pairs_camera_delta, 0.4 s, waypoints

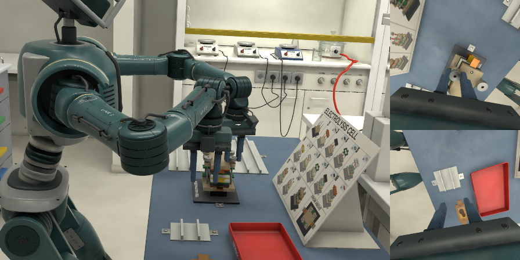R 22 111 1191, -6 96 29, 100 5 5, 42. L 111 79 1466, -5 96 29, -97 2 -25, 25. Base. Camera 619, 5 -96 -29

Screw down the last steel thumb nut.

R: position x=+0 y=+0 z=+0 rotation rx=-0.1 ry=+0.0 rz=+0.0 | L: position x=+1 y=+0 z=+0 rotation rx=-2.8 ry=+49.8 rz=+15.0 grip=-24 | base forward=+0 left=+0 turn_left=+0.0
